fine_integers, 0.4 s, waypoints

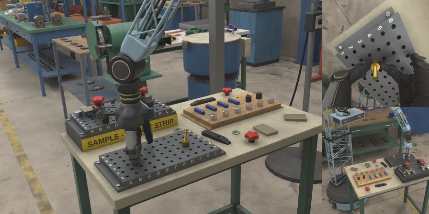R 675 466 48, 0 0 -100, 55 -84 0, 20, tips 0 -23 176, 30 99 175, 0 20 177, -30 107 171. Camera -29 1169 570, 60 -72 -35, -78 -63 -6
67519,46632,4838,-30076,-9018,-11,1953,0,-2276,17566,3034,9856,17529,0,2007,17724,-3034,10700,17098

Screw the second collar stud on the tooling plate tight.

67446,46705,4904,-31226,3091,4,488,0,-1277,17219,3034,9846,17536,0,598,17222,-3034,10861,16946
